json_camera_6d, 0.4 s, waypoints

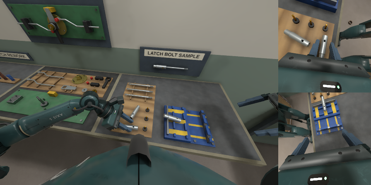R 404 90 385, -69 41 60, 17 -71 69, 110. L -45 152 489, 66 59 46, -14 70 -70, 34. Base. Camera 494, 0 -70 -72
{"right": {"position": [0.404, 0.090, 0.385], "rotation": [-0.701, -0.578, -0.418, 0.175, -0.707, 0.685], "gripper": 0.110}, "left": {"position": [-0.045, 0.152, 0.489], "rotation": [0.736, -0.395, -0.549, -0.141, 0.705, -0.696], "gripper": 0.034}, "base": [0.000, 0.000, 0.000]}

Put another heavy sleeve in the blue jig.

{"right": {"position": [0.404, 0.090, 0.384], "rotation": [-0.701, -0.578, -0.418, 0.175, -0.707, 0.685], "gripper": 0.110}, "left": {"position": [-0.042, 0.161, 0.500], "rotation": [0.737, -0.395, -0.549, -0.139, 0.706, -0.694], "gripper": 0.034}, "base": [0.000, 0.000, 0.000]}
